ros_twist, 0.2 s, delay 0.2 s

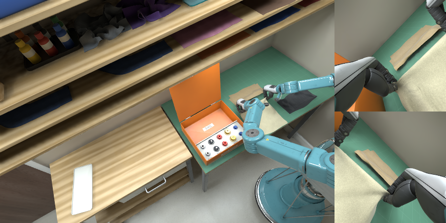R 572 -102 48, 0 0 -100, 100 2 0, 0, tips 13 35 124, 17 47 124, 3 45 125. L 581 102 49, 0 0 -100, -100 5 0, 0, tips 15 -34 124, 22 -47 125, 5 -45 124. Base. Camera 115 719 1178, 54 -14 -83, -47 -87 -16

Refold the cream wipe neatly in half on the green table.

right_twist: {linear: {x: 0.025, y: -0.003, z: -0.001}, angular: {x: 0.00, y: 0.00, z: 0.00}}
right_gripper: {position: 0.000}
right_thumb: {thumb_x: 0.000, thumb_y: 0.000, thumb_z: 0.000}
right_index: {index_x: 0.000, index_y: 0.000, index_z: 0.000}
right_middle: {middle_x: 0.000, middle_y: 0.000, middle_z: 0.000}
left_twist: {linear: {x: 0.007, y: -0.001, z: 0.000}, angular: {x: 0.00, y: 0.00, z: 0.06}}
left_gripper: {position: 0.000}
left_thumb: {thumb_x: 0.000, thumb_y: 0.000, thumb_z: 0.000}
left_index: {index_x: 0.000, index_y: 0.000, index_z: 0.000}
left_middle: {middle_x: 0.000, middle_y: 0.000, middle_z: 0.000}
cmd_vel: {linear: {x: 0.000, y: 0.000}, angular: {z: 0.00}}
